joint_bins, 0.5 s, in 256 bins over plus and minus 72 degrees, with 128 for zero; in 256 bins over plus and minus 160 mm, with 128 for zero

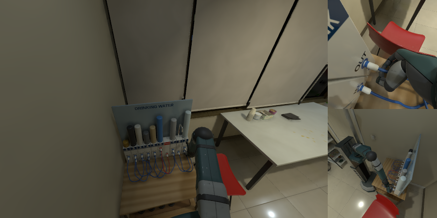R joints 19 71 90 -4 87, 629 -165 828, 48 47 -74, -1 -84 -54, 0, tips 18 37 106, 19 53 108, 7 44 67. Torso joints 802. Camera 27 156 1775, 83 -16 -54, -19 -98 0

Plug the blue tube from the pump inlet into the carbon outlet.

128 129 126 129 128 0 128 128 128 128 128 128 128 129 125 128
